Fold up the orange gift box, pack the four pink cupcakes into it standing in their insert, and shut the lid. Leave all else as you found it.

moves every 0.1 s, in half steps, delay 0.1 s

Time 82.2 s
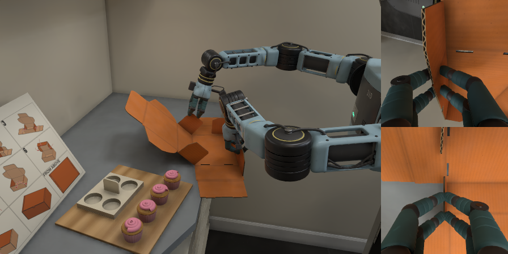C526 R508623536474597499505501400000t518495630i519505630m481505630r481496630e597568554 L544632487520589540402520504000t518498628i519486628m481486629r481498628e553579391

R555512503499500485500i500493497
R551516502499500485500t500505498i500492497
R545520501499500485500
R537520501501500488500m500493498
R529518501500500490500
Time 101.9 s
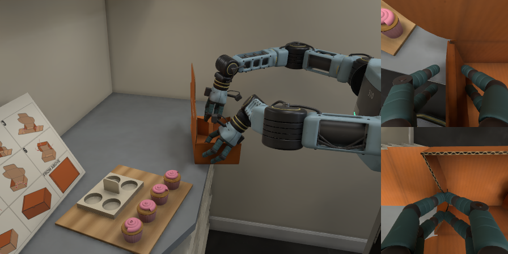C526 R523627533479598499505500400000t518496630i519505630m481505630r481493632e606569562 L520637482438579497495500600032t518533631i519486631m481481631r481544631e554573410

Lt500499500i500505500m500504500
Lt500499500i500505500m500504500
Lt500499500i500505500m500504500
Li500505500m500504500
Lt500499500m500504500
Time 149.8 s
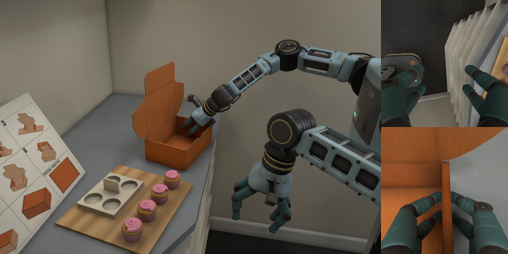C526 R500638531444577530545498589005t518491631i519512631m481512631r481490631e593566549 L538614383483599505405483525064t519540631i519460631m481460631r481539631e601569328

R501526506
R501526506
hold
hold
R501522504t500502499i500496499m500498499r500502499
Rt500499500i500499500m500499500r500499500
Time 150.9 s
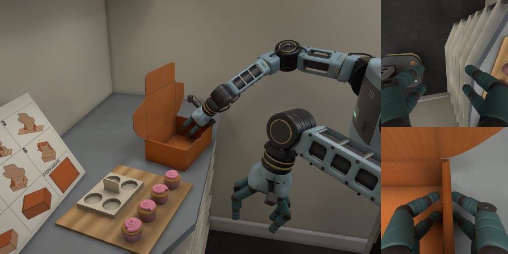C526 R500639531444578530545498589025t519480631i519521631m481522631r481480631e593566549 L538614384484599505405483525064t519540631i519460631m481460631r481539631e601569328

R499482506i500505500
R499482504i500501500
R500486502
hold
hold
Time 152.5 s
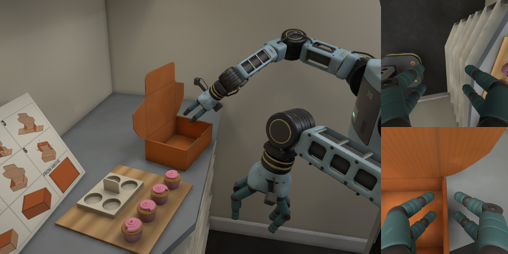C526 R505619529442575531546499589026t519479630i519520630m481521630r481480630e598556553 L538614384484599505405483525064t519540631i519460631m481460631r481539631e601570328

R544476505464536497500t500499501i500503501m500502501r500497501
R551486510453544497500t500497501
R557490518450548496500
R564492526448548495500
R568492533448550495500
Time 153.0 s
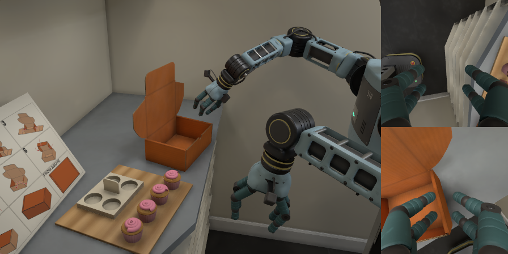C526 R515615530451584523567521571027t519478631i519521631m481521630r481479631e605555559 L538614384484599505405483525064t519540631i519460631m481460631r481539631e601570328

R574494541448550495500
R579494546447550497500
R586496552447550497500
R591496557447550497500
R596498563448548495500
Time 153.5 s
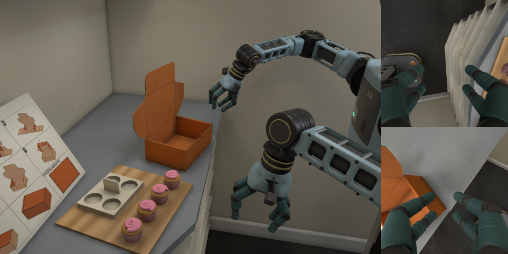C526 R533613540458591504588540526028t519478631i519522631m481521631r481479631e625560572 L538614384484599505405483525064t519540631i519460631m481460631r481539631e601570328

R601498568448548495500
R607500576448548495500
R605500575450546496500
R577502554464534497500
R543500527480518497500
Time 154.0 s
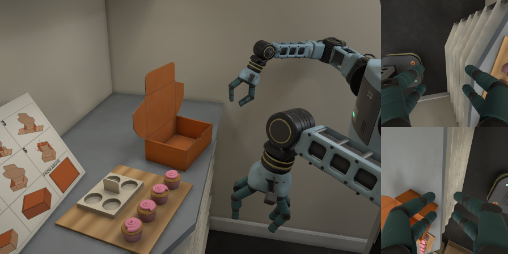C526 R552613554458590486591540485028t519478631i519522631m481521631r481479631e647566577 L538614384484599505405483525064t519540631i519460631m481460631r481539631e601570328

R516500510
hold
R502500500
hold
R502496499 L504494499
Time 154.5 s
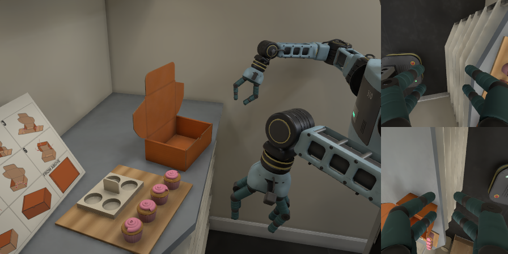C526 R555613556459589483590538479028t519478631i519522631m481521631r481479631e654568577 L538614384484599505405483525064t519540631i519460631m481460631r481539631e601570328

R502488499e498484500 L502486499e500488500
R500474498e498472500 L502476499e498474500
R502460500e498456500 L500460500e498460500
R502448500e498450500 L502448499e498452501
R502438500e498446500 L502438500e498448501
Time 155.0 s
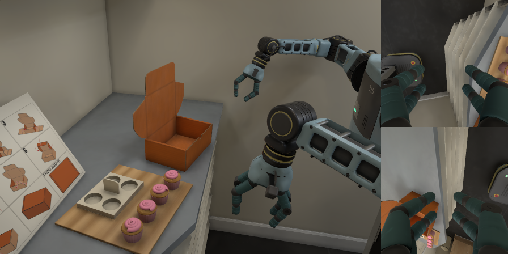C526 R555609556459589483590538479028t519478631i519522631m481521631r481479631e654565577 L538609384484599505405483525064t519540631i519460631m481460631r481539631e601566328

R502440499e498448500 L502440499e498446501
R502442499e498448500 L502444500e498448501
R502446499e498450500 L502446499e498448501
R502448499e498450500 L502448500e498450500
R502448499e498450500 L502448499e498450500
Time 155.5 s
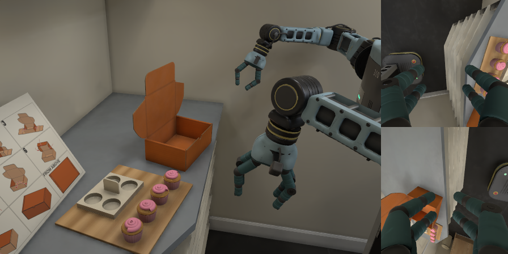C526 R555595556459589483590538479028t519478631i519522631m481521631r481479631e653552577 L538596384484599505405483525064t519540631i519460631m481460631r481539631e601553328

R502450500e498450500 L502450499e498450500
R502448500e498450500 L502450499e498450500
R502452500e498450500 L502452500e498450500
R502450499e498450500 L502450500e498450500
R502452499e498450500 L502450500e498450500
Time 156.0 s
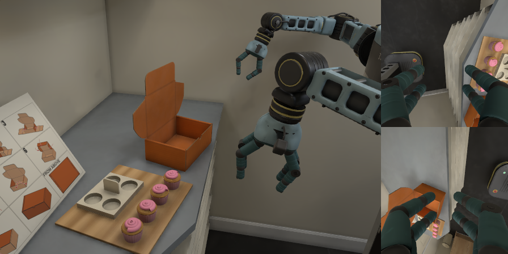C526 R555586556459589483590538479028t519478631i519522631m481521631r481479631e653543577 L538586384484599505405483525064t519540631i519460631m481460631r481539631e601545328

R502452499e498450500 L502452499e500450500
R502450499e498450500 L502450499e500450500
R502450499e498450500 L502450499e500450500
R502450500e498450500 L502450499e498450500
R502456500e498450500 L502458499e500452500
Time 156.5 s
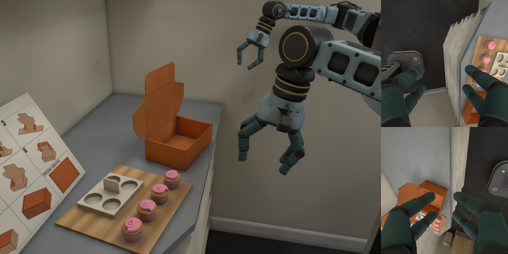C526 R555575556459589483590538479028t519478631i519522631m481521631r481479631e654531577 L538575384484599505405483525064t519540631i519460631m481460631r481539631e601532328

R502468500e498456500 L502470500e500458500
R502482499 L502484500
hold
L502496499
hold
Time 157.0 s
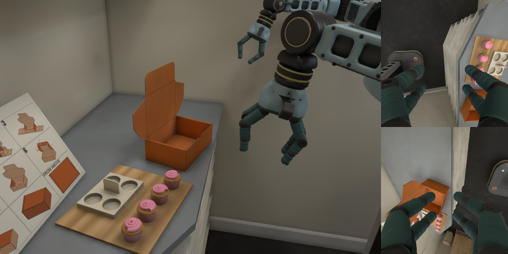C526 R555571556459589483590538479028t519478631i519522631m481521631r481479631e654525577 L538571384484599505405483525064t519540631i519460631m481460631r481539631e601527328

hold
hold
B501500500
B506502498
B516506495
B527509492
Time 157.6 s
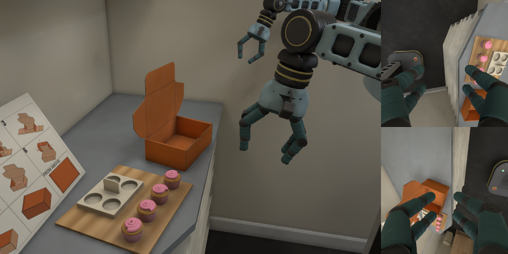C526 R555571556458589483590538479028t519478631i519522631m481521631r481479631e653525577 L538571384483598505405483525064t519540631i519460631m481460631r481539631e600527328

B536512489
B544515487
B550517485
B554518484
B556519483
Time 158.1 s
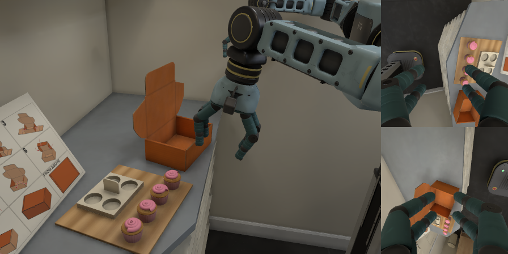C526 R538571558458589485589538475028t519478631i519522631m481521631r481479631e637525575 L514571387484599505406483529064t519540631i519460631m481460631r481539631e574527328

B555518483
B551517484
B545515486
B538513489
B530510491
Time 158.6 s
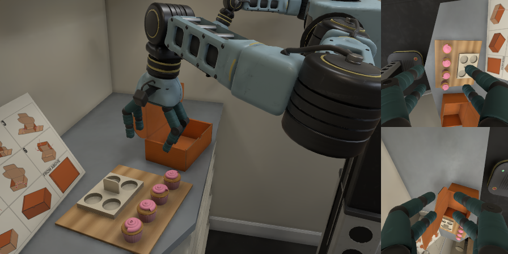C526 R515571563457590488588538470028t519478631i519522631m481521631r481479631e616525573 L480572394484599506408483535064t519540631i519460631m481460631r481539631e538527331

B519507494
B508503497
hold
hold
hold
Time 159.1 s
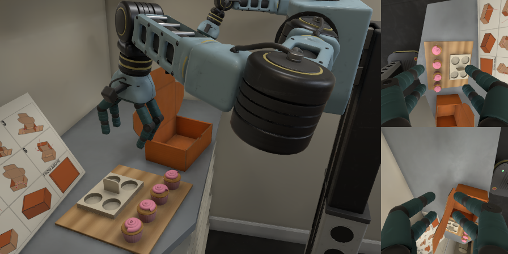C526 R508571564457590489587538468028t519478631i519522631m481521631r481479631e609525573 L470571396484599507408483536064t519540631i519460631m481460631r481539631e527527332

hold
hold
hold
hold
hold
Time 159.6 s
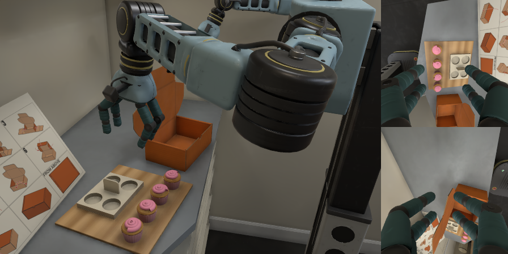C526 R508571564457590488587538468028t519478631i519522631m481521631r481479631e609525573 L470571396484599506408483536064t519540631i519460631m481460631r481539631e526527332

L504498499
hold
hold
hold
L500538498499500498500
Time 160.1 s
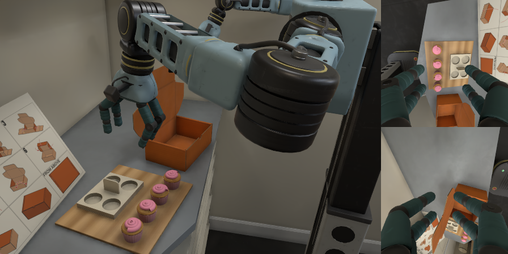C526 R508571564457589489587538468028t519478631i519522631m481521631r481479631e609525573 L471571396484599507408483536064t519540631i519460631m481460631r481539631e526527333

L500576498498500493500
L500606498496500491500
L500614498497500489500
L500618498496500491500
L500618498496498491500
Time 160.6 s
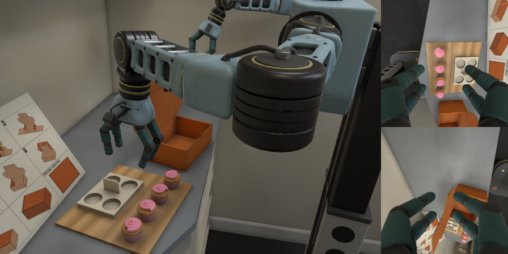C526 R508571564457589489587538468028t519478631i519522631m481521631r481479631e609525573 L470586396489599505408488537064t519540631i519460631m481460631r481539631e524528334

L500616498496498491500
L500616498494498490500
L500616498496500491500
L500612498496500491500
L500578498
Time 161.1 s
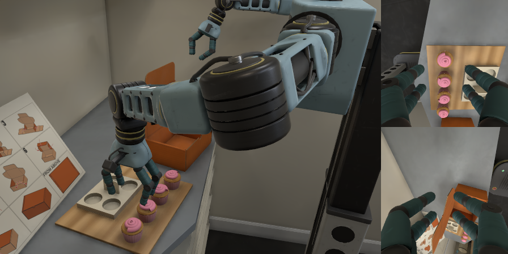C526 R508571564457589489587538468028t519478631i519522631m481521631r481479631e609525573 L470611396497600501407497536064t519540631i519460631m481460631r481539631e516531338

L502542499e480504516
hold
hold
hold
hold
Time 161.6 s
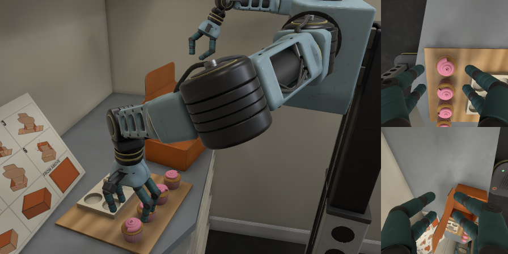C526 R508571564457589489587538468028t519478631i519522631m481521631r481479631e609525573 L470621396500600500407500536064t519540631i519460631m481460631r481539631e512532341

L500528500
L500554498
L500568498
L500562498500500500500
L502550499
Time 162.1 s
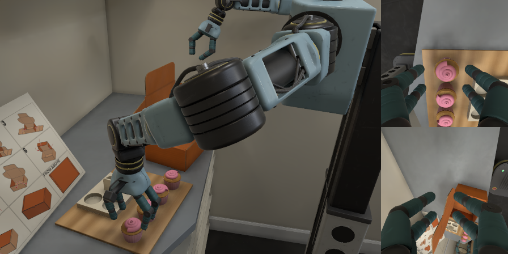C526 R508571564457589489587538468028t519478631i519522631m481521631r481479631e609525573 L469628395500600500407500536064t519540631i519460631m481460631r481539631e510534343

L502538499
L502524499
hold
hold
Lt500495500i500505500m500505500r500495500
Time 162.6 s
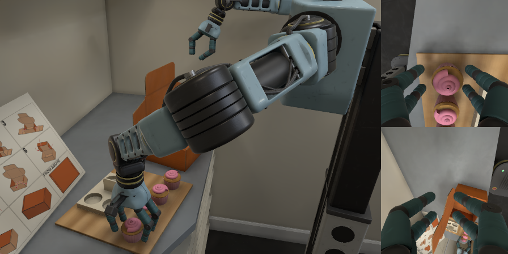C526 R508571564457589489587538468028t519478631i519522631m481521631r481479631e609525573 L469636395500600500407500536064t519540631i519460631m481460631r481539631e507536346

hold
Lt500495500i500505500m500505500r500495500
Lt500495500i500505500m500505500r500495500
Lt500495500i500505500m500505500r500495500
Lt500495500i500505500m500505500r500495500
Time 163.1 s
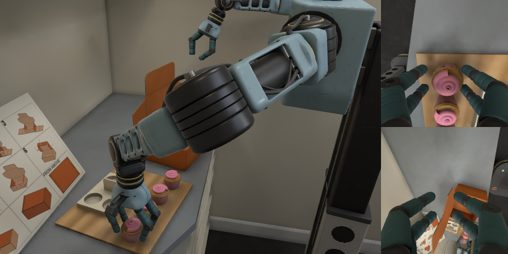C526 R508571564457589489587538468028t519478631i519522631m481521631r481479631e609525573 L469636395500600500407500536052t519534631i519466631m481465631r481534631e507537346

Lt500495500i500505500m500505500r500495500
Lt500495500i500505500m500505500r500495500
Lt500495500i500505500m500505500r500495500
Lt500495500i500505500m500502500r500495500
Lt500498499i500503499m500503499r500497499
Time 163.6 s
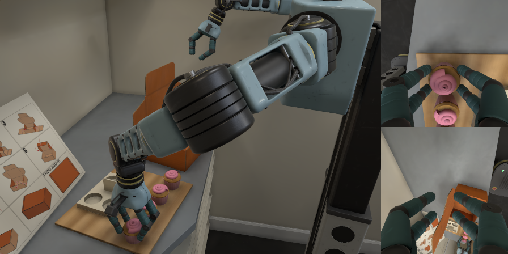C526 R508571564457589489587538468028t519478631i519522631m481521631r481479631e609525573 L469636395500600500407500536039t519527631i519472631m481471631r481528631e507537346

Lt500496499i500508498m500509498r500493498
L502496500t500495499i500509498m500510498r500492498
L502482500t500495499
L502464500m500508498
L500442502
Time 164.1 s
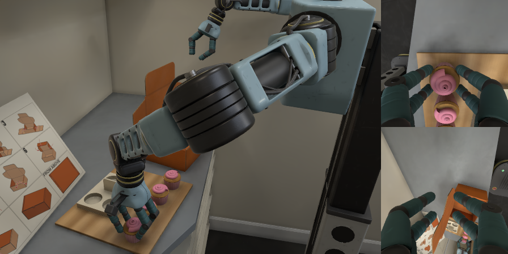C526 R508571564457589489587538468028t519478631i519522631m481521631r481479631e609525573 L469635395500600500407500536034t519525631i519475631m481474631r481526631e508536345

L496426507
L487428518i500506499m500506499
L477440534
L456462561
L438480586e431500574
